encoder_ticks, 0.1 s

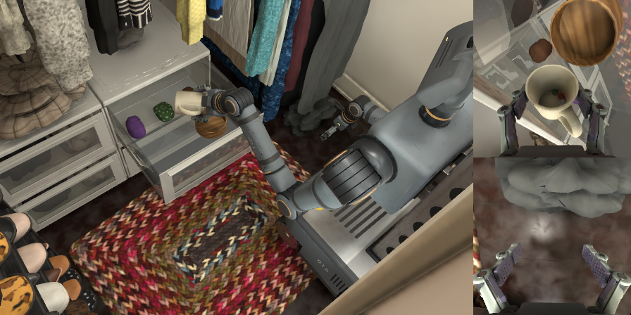R joints -17 11 100 13 -68 -1, 388 -260 55, 25 4 -97, 5 -100 -3, 106. L joints 14 0 112 -9 -79 -122, 616 247 363, 73 14 -67, -62 55 -56, 77. Torso joints 111. Camera -84 706 1378, 39 -37 -85, -61 -79 6
1856,2174,3184,2192,1275,2031,106,2208,2044,3321,1951,1154,661,77,111

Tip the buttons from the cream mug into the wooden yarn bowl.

1856,2174,3184,2192,1276,2031,106,2191,2033,3337,1943,1191,577,47,111
